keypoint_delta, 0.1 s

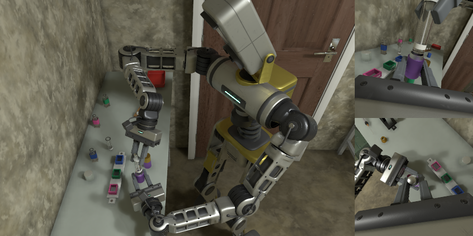R -139 775 579, -25 84 -48, -88 0 47, 21. L -143 870 581, -38 0 92, 92 -1 38, 30. Base. Camera 969, 0 71 71, 100 1 0

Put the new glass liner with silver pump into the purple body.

R500516500496499502504499498 L500500500471500488528500512 B500500500
